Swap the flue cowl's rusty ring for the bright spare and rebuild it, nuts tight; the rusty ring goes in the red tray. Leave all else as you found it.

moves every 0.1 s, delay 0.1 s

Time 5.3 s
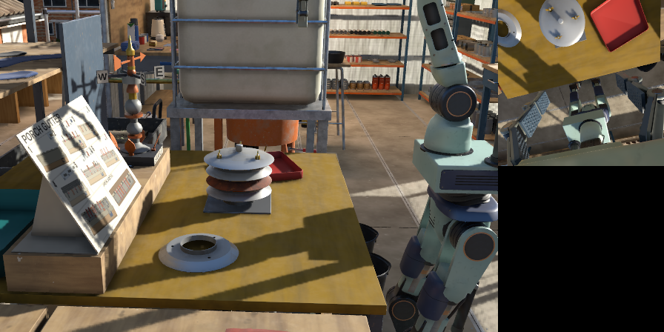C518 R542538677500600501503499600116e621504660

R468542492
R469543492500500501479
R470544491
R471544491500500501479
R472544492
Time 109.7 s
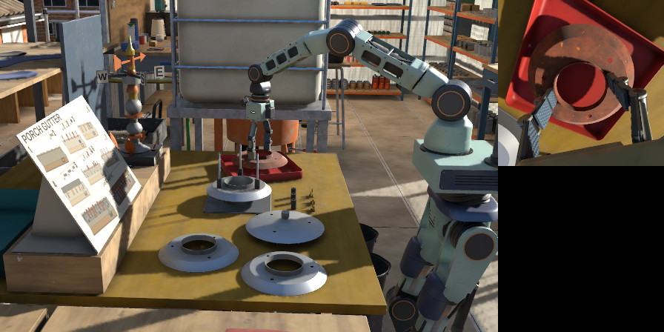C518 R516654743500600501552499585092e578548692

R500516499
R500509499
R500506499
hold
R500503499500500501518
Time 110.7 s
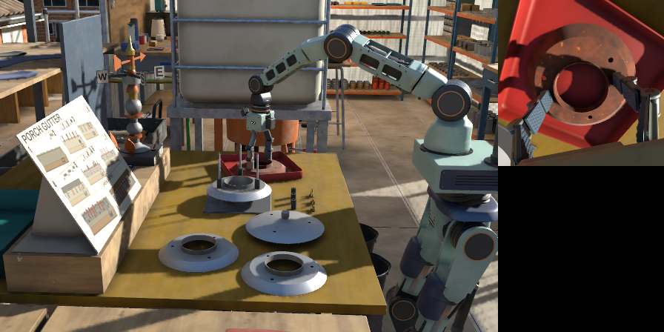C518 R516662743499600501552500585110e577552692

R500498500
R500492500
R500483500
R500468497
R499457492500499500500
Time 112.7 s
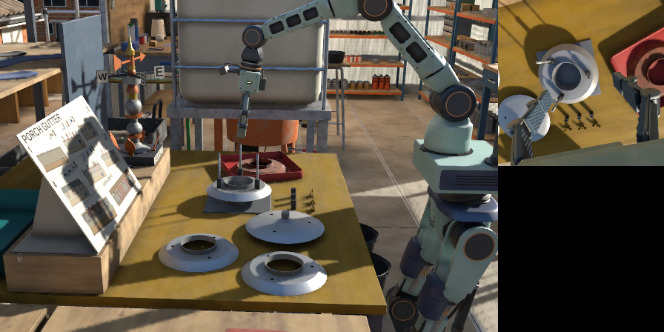C518 R500616677485599500496499600110e593521661

R487503447499486503500
R486506448499486504500
R486508448499486504500
R487509449499487503500
R487511448499486503500
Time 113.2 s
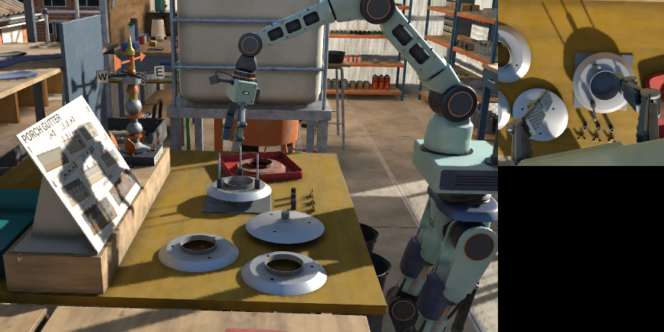C518 R493618649480598495470499596110e591522653

R487513449498486504500
R487514449498487504500
R488515451498487503500
R488517450498486503500
R487519451497486503500
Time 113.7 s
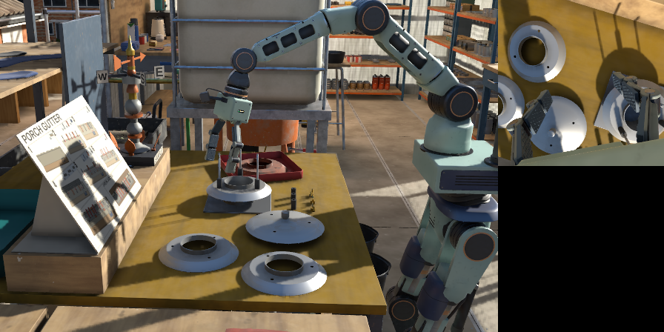C518 R487626621477597487447499585110e586529646

R488521452497487503500
R488523453497489503500
R488525454498490503500
R488528455498491502500
R489531457498492502500
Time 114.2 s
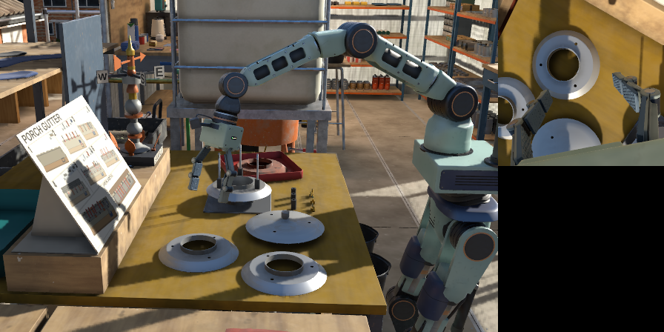C518 R481638595477595478430499571110e577544638

R490535463498495502500
R492536472499497501500
R496531483
R498521494
R499510499499500501500
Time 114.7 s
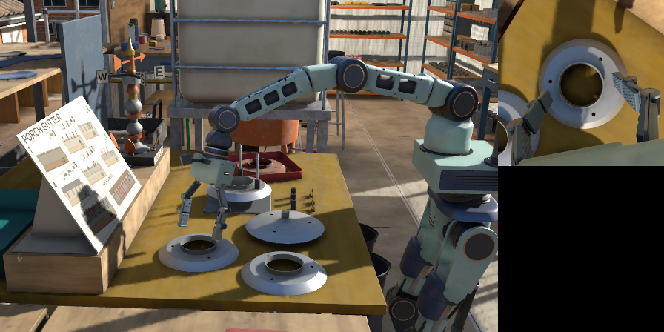C518 R477656580478594476424500565110e571565629

hold
hold
hold
R500502498500500500497
R500504496
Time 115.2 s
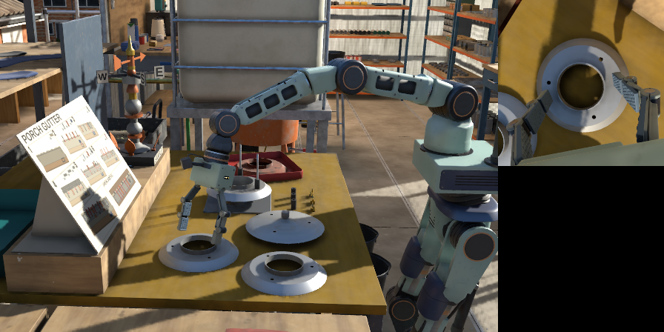C518 R477657580478594475424500565110e570567629

R500508497
R500509499
R500507500
R500504500
hold
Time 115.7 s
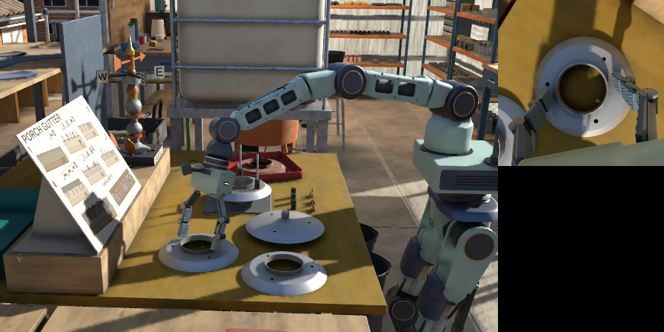C518 R477661579478594475424499565107e570569629

hold
R500500500500500500472
R500501500
hold
hold
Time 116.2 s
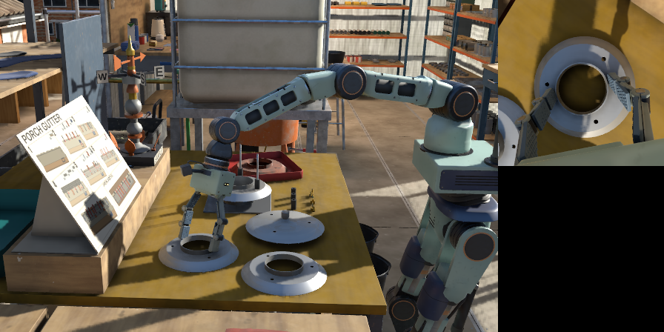C518 R477661579478594475424500565094e570570629

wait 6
R500501500
hold
hold
R500493500
R500483501
R501467506500502501500
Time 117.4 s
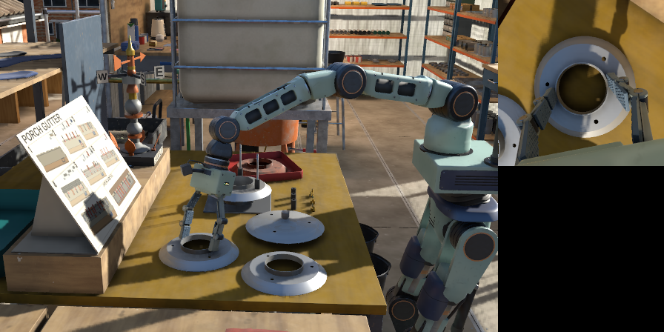C518 R477660579478594475424500565093e570569629

R503455513500505500500e511462504
R506453521500511500500
R508459526500515500500
R508466528500517500500
R507470528501518499500
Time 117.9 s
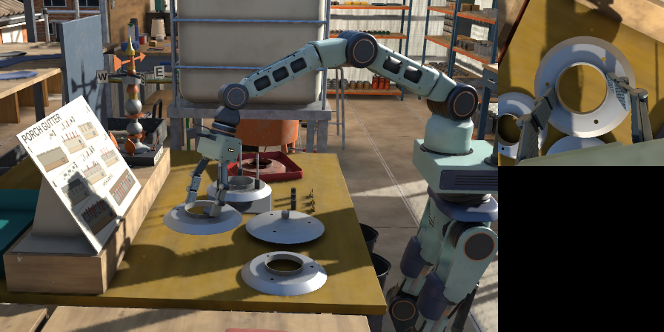C518 R479639588473594479438499578093e576549631

R508475527501518499500
R508477528501518500500
R508477530500519500500
R508477530500519500500
R508479531500518500500
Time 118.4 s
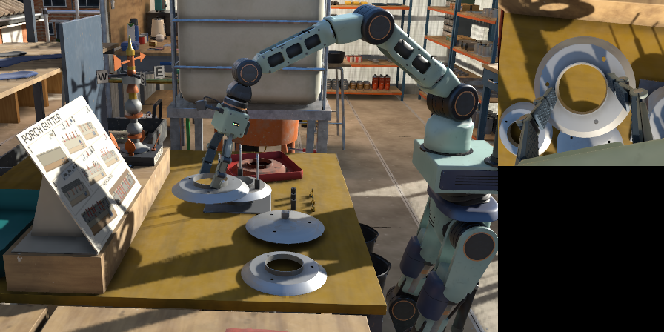C518 R483626604467594490469500595093e586533633

R509481531501517500500
R509482532501518499500
R509482532500519499500
R509484533500518500500
R509485534501518500500
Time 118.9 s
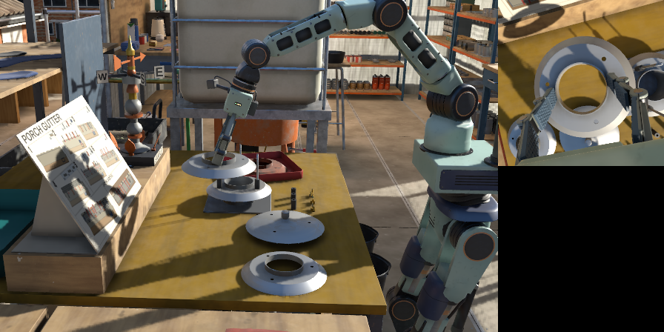C518 R488616621466594501503500600093e594525633

R509486534501518500500
R509488534500518500500
R510490535500518500500
R510491535500518500500
R511494536501518500500e505497498
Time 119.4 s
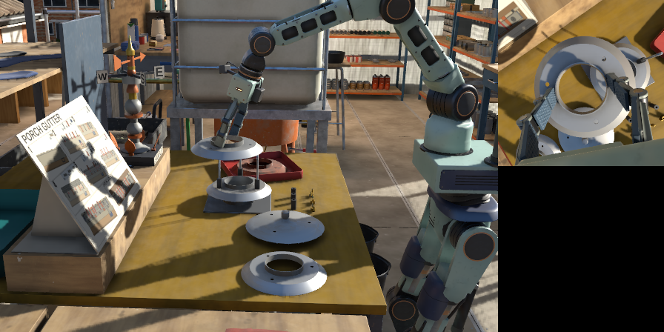C518 R493610640468594513536500593093e599520635

R511496539501518500500
R512502542500517500500
R512507546500515500500
R510516538500510500500
R508522526501506500500
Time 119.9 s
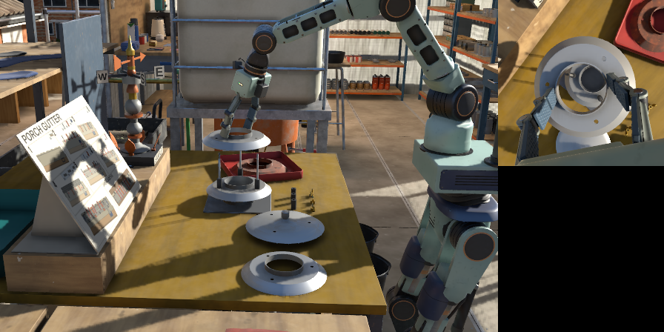C518 R498611663473594522563500578093e601518636

R504523513
R501519503
R500510500
hold
hold
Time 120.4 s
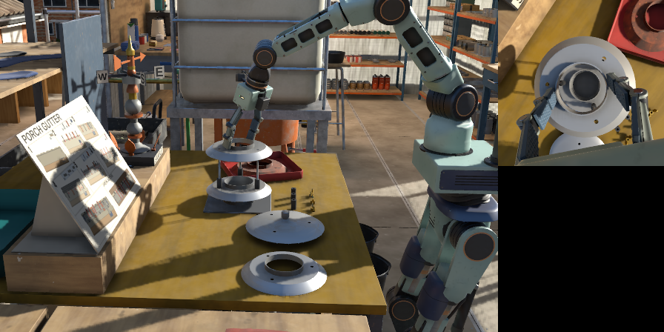C518 R500621668474594524565499576093e598520637

hold
R500499499
hold
R501499499
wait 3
R500501500499500500500
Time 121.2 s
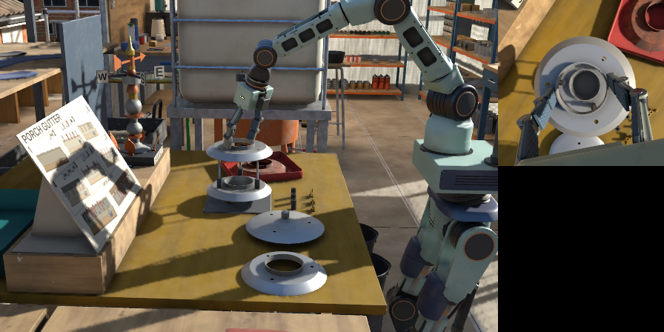C518 R500620668474594523565499576093e598520637

R500503500
R500505500
R500505500
R500504500
R500504500
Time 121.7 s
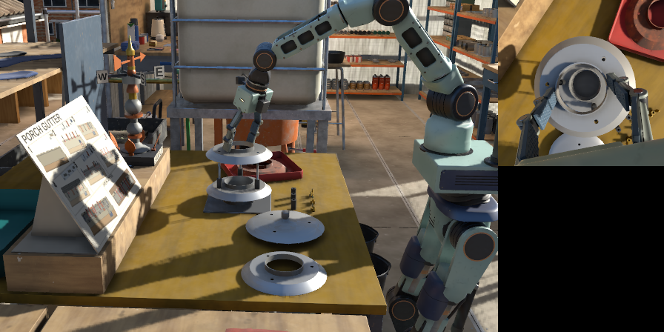C518 R500623667474594523565500576093e597521637

R501504500
R501503500
R500501500
R500500500
hold
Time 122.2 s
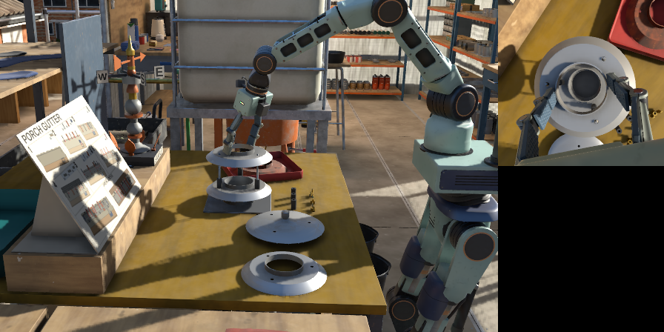C518 R500625668474594523565500576093e596521637

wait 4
R500499501
hold
hold
hold
R501504500
R501510500
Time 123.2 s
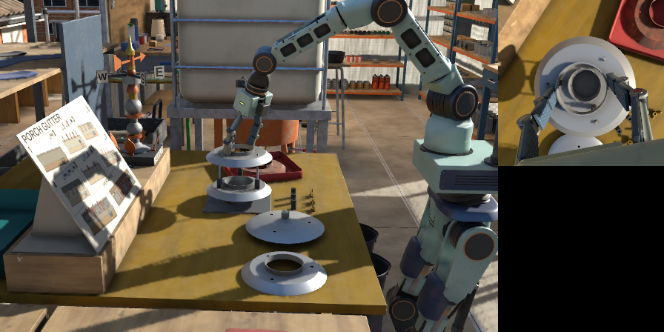C518 R500625668474594523565500576093e596521637

R501519500500501500500
R500525500
R500528500500500500500
R500527500
R501521500
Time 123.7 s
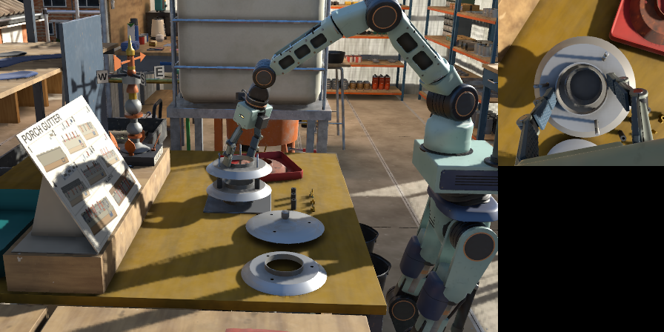C518 R500636668474594523566500575093e592525636

R501514500
R501508500
R501505500
hold
R500503500500500500516
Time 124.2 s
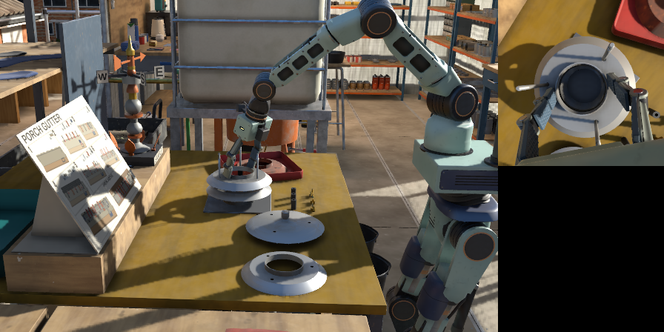C518 R500643668474594523566500575093e589529636

hold
hold
hold
R500499500
R500493500
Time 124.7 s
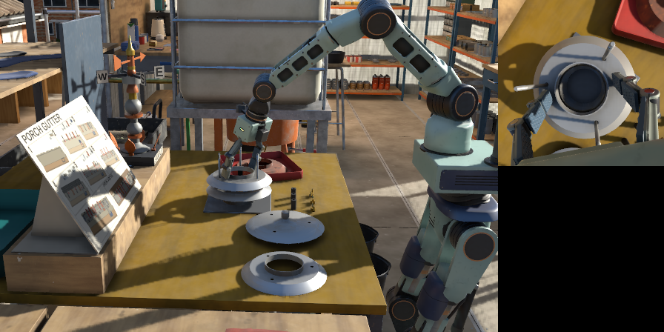C518 R500644668474594523566500575110e589529636

R500483500
R500469499
R501459499500500500496
R503459500
R507465500499499499480
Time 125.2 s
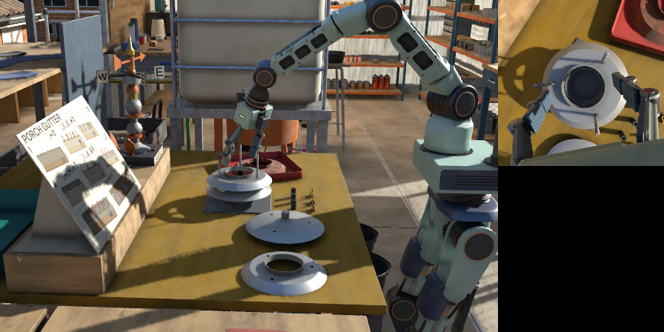C518 R500632668473594523566500575107e594524636

R520474498498495497500
R535482498497491496471
R543492498496488495500
R544503498496486493477
R541514498496485491500
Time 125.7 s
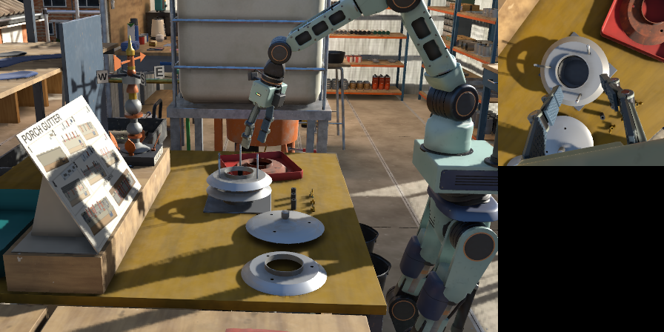C518 R514619667476596516556501583071e607512643

R539522498496484491471
R536528498496484491500
R531532498497485491486
R526536499498485491500e484508503
R521539499498485491500
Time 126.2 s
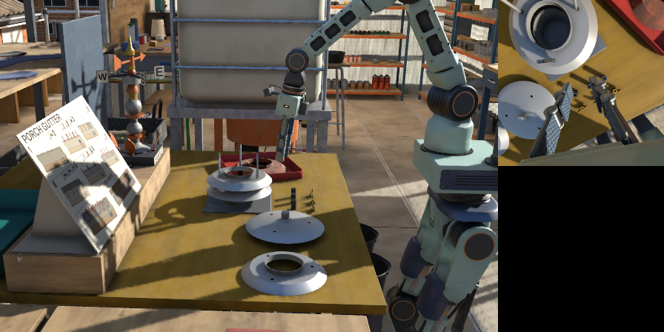C518 R534632666488599504530500595032e610509650

R516543499498487493500
R512544500499490494500
R507534500
R502522500500498499500
R501510500
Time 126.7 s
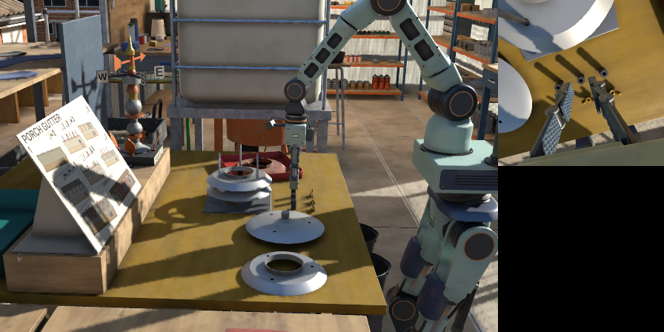C518 R542653666500600501510499600032e598517652

hold
hold
R499504500500501500497
R499510501
R499513500
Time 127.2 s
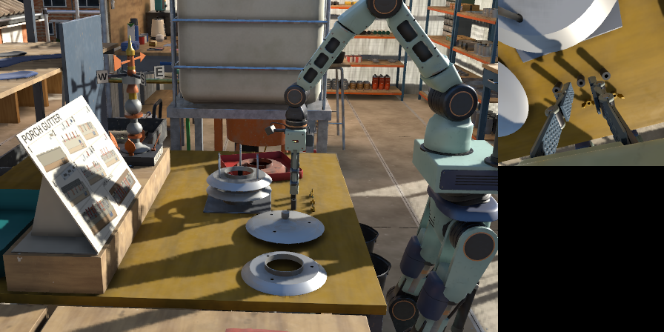C518 R542657666500600501509499600032e596518652

R500512500
R500508500
R500505500
R500502500
hold
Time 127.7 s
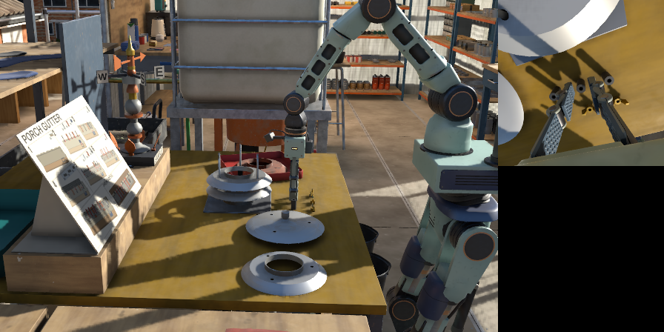C518 R542662666500600501510499600029e592521652

R500500500500500501478
hold
hold
hold
hold
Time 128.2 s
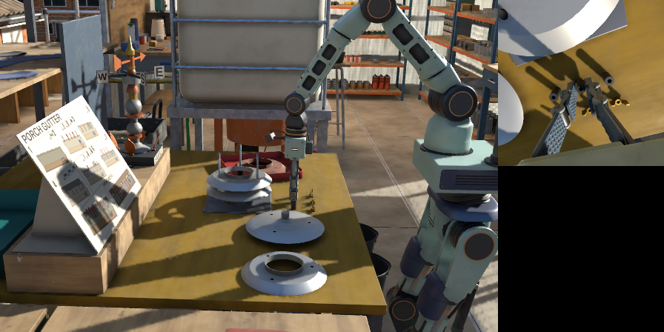C518 R542662666499600501510499600016e592521652

hold
hold
hold
R500493500
R499484500
R496471499
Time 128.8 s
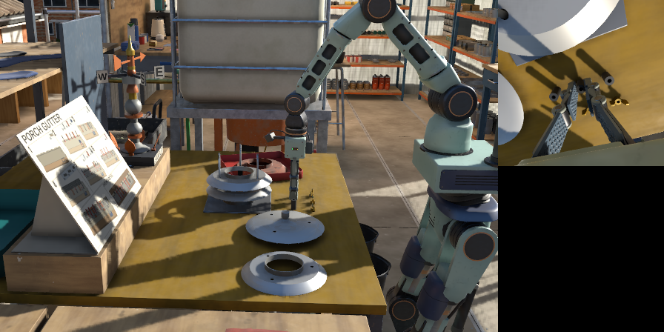C518 R542661666499600501510499600015e593521652

R491461498500499499500
R486455497500498499500
R482454496
R480454495500498500500
R478455495
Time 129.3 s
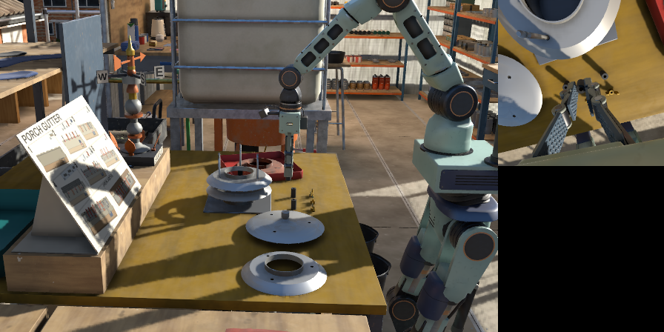C518 R536640665500600501508499600015e602514651

R477456495500498500500
R476457494
R474459494500498500500
R472463493
R474477494
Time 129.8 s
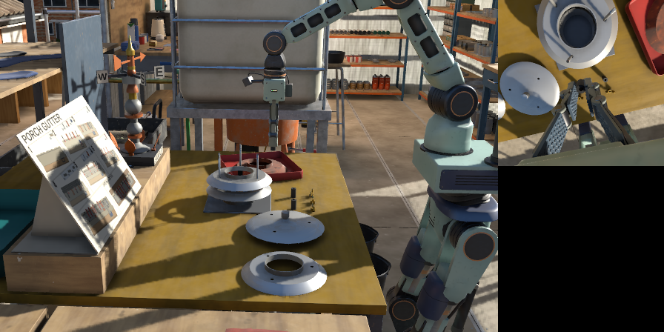C518 R523616662500600501505499600015e604512651

R478492495
R485505496499499500500
R492511498
R497508500
hold
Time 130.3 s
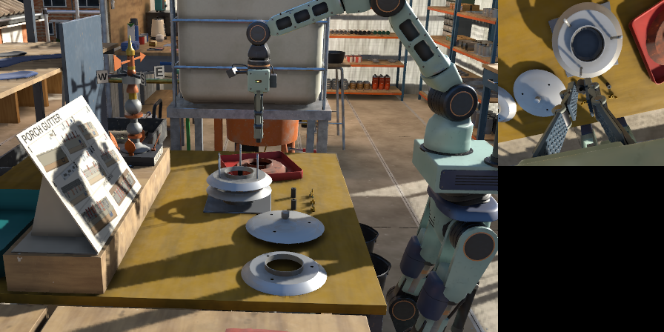C518 R514612659500600500503500600015e597517651

hold
hold
R500507500
R500514500e496504495
R500518500
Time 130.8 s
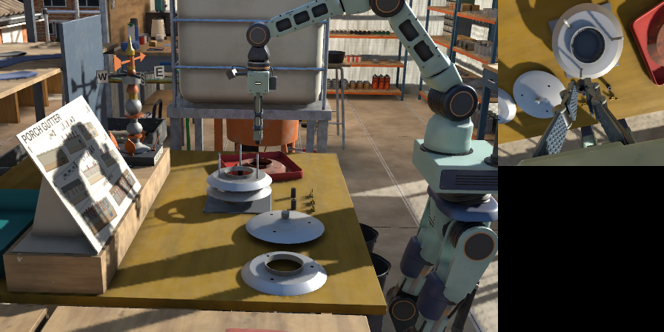C518 R514614659500600500503500600015e597517651

R500516500501500500500
R500511500
R500507500
R500505500
R500504500
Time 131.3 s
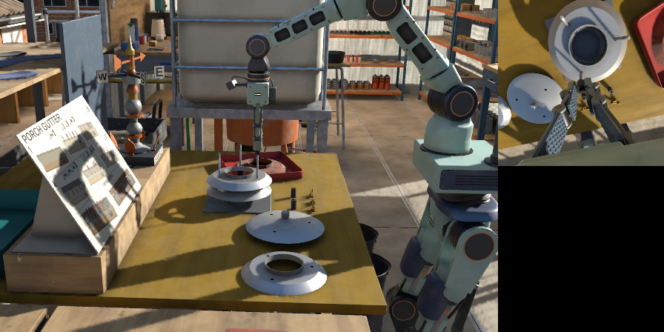C518 R513621659500600501503499600015e595519649

R500502500
hold
R500500500
hold
R500501500
R500509500
R500518500
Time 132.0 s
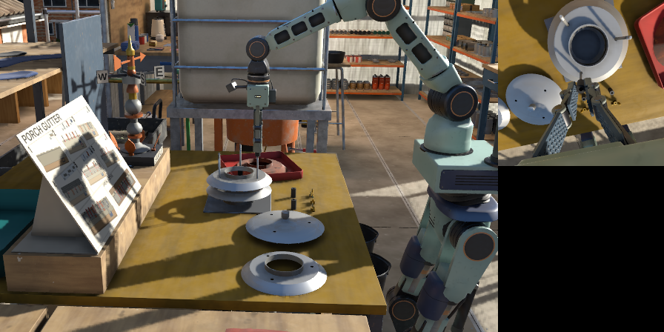C518 R513622659500600501503499600015e595520649

R500528500
R500534500
R500531500
R500523500
R500514500
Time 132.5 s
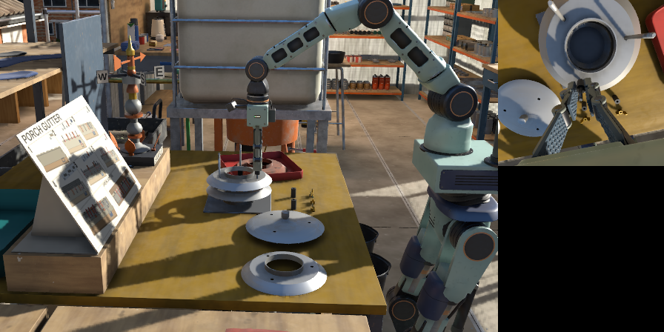C518 R513637659500600501503499600015e590524649

R500508501
R500503501
R500502501500500500515
hold
hold
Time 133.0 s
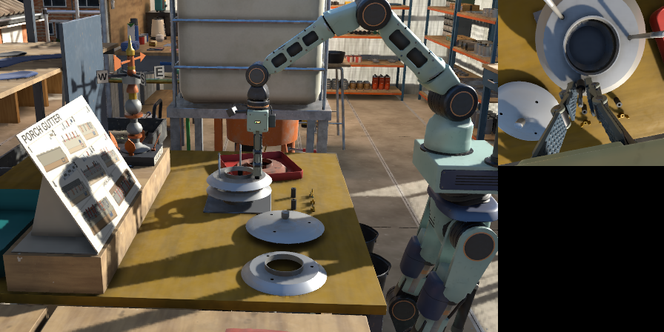C518 R513641659500600501503499600022e588526649

hold
R500499500
R500493500
R500485500
R500471500
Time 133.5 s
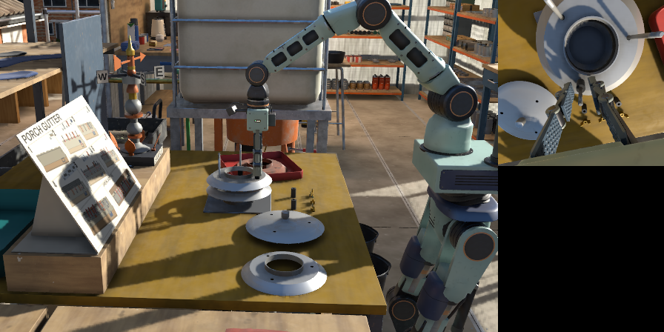C518 R513638659500600501503499600030e589525649

R500461500
R501461500
R505469502
R514483508500501500500
R523496515500503500500
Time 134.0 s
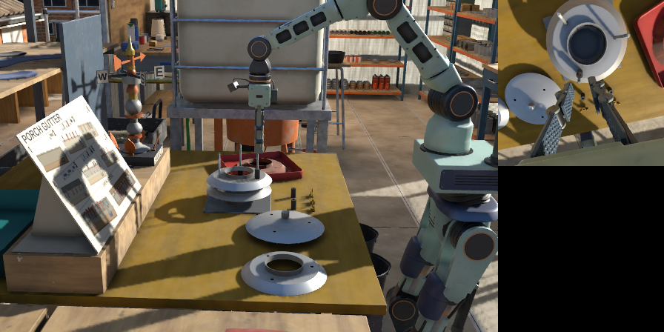C518 R515621660499600501503499600030e596519650

R530511519500504500500
R532524521500505500500
R531532520500505499500
R530536519500506499500
R527538517500506500500
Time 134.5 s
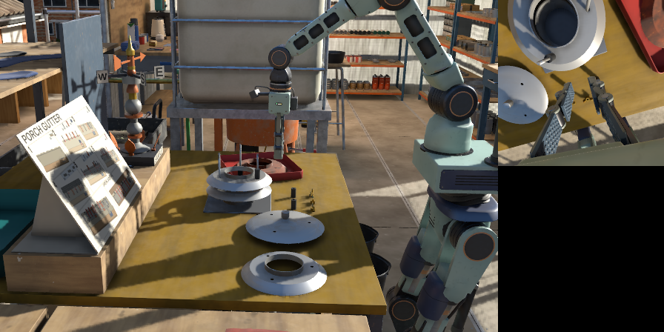C518 R531631671500600501512499599030e603513653

R525540516500505500500
R521541513500504500500
R515539510500503500500
R509530506500502500500
R504520502
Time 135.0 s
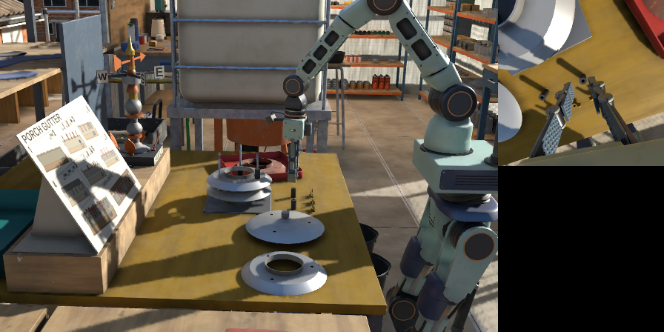C518 R542653678500600500520500598030e598516657

R501509500
R500503500
hold
hold
R500504500500500500497
R500509501
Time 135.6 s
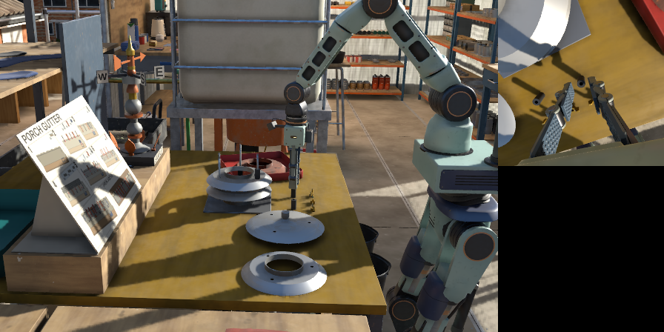C518 R543656678499600501520500598030e595518658

R499512501
R499511500
R500508499
R500505500
R500502500
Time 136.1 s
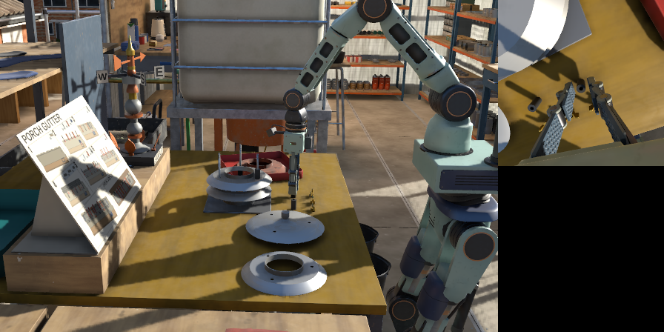C518 R542662678500600501520500598027e592521658

hold
R500500500500500500480
hold
hold
hold
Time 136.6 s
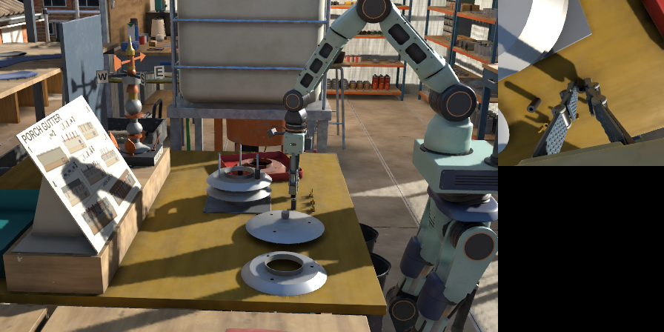C518 R542662678500600501520500598015e591522658

hold
hold
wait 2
R500492500
R500481500e510491492
R497465500e518485491
